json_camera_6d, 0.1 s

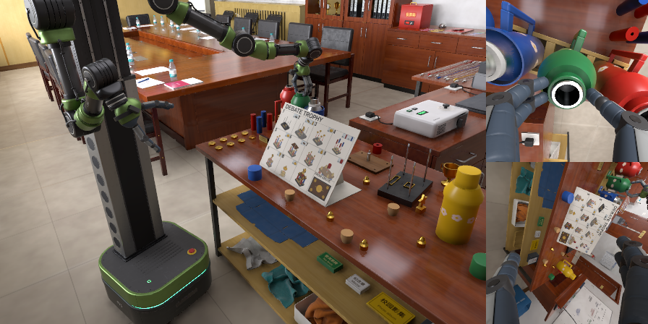R -257 -112 1152, 73 32 61, 19 -94 27, 126, tips 0 -75 146, 12 74 147, -12 74 147. L 296 -358 1851, 5 89 46, -57 -35 74, 50, tips 0 34 146, 12 -33 147, -12 -33 147. Base. Camera 776, -5 -89 -46
{"right": {"position": [-0.257, -0.112, 1.152], "rotation": [-0.660, 0.081, 0.747, 0.190, -0.944, 0.270], "gripper": 0.126, "thumb": [0.000, -0.075, 0.146], "index": [0.012, 0.074, 0.147], "middle": [-0.012, 0.074, 0.147]}, "left": {"position": [0.296, -0.358, 1.851], "rotation": [-0.818, 0.299, -0.491, -0.573, -0.353, 0.740], "gripper": 0.050, "thumb": [0.000, 0.034, 0.146], "index": [0.012, -0.033, 0.147], "middle": [-0.012, -0.033, 0.147]}, "base": [0.000, 0.000, 0.000]}

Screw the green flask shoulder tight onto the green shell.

{"right": {"position": [-0.257, -0.112, 1.152], "rotation": [-0.660, 0.081, 0.747, 0.190, -0.944, 0.270], "gripper": 0.126, "thumb": [0.000, -0.075, 0.146], "index": [0.012, 0.074, 0.147], "middle": [-0.012, 0.074, 0.147]}, "left": {"position": [0.296, -0.358, 1.851], "rotation": [-0.803, 0.307, -0.511, -0.595, -0.345, 0.726], "gripper": 0.041, "thumb": [0.000, 0.031, 0.145], "index": [0.012, -0.028, 0.147], "middle": [-0.012, -0.028, 0.147]}, "base": [0.000, 0.000, 0.000]}
